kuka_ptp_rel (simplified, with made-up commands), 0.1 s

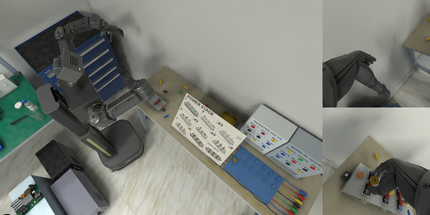R joints 117 16 -130 128 52 -63 121, 429 -28 71, -1 -1 -100, 100 8 -1, 34, tips 13 16 104, 18 63 106, 4 62 105, -11 63 102, -23 65 92. L joints 147 78 -117 119 90 -81 40, 448 331 312, 0 0 -100, -100 0 0, 81, tips 13 10 103, 18 -89 104, 3 -90 105, -11 -90 102, -24 -88 86. Torso joints 675. Base. Camera 183 -784 1211, 21 42 -88, 83 -55 -7

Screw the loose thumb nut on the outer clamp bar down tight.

R: PTP_REL {A1 -1.10, A2 3.95, A3 0.25, A4 -1.26, A5 0.89, A6 7.93, A7 -14.46}
R: GRIP(34.3)
L: PTP_REL {A1 -0.06, A2 0.13, A3 -0.06, A4 0.09, A5 -0.10, A6 0.07, A7 -0.02}
SET_torso({t1 0.9})
